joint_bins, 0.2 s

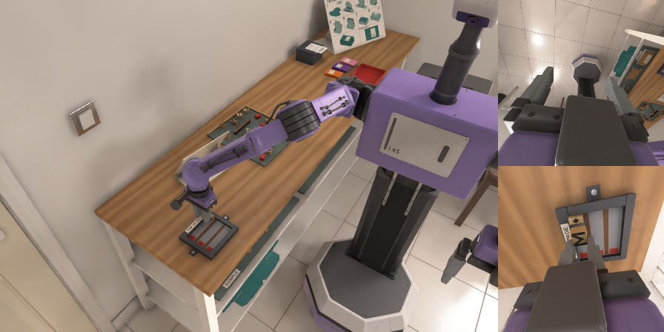R joints 108 1 -45 81 74 -61 134, 495 -506 64, 0 0 -100, 1 100 0, 24. L joints 146 8 26 56 19 -117 55, 574 191 469, 0 0 -100, 0 -100 0, 94. Torso joints 781. Base. Camera 1018 36 1033, -58 -40 -71, -57 82 0

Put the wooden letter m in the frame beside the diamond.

128 128 128 127 128 128 129 50 127 127 128 127 128 127 128 255 128 128 128 128
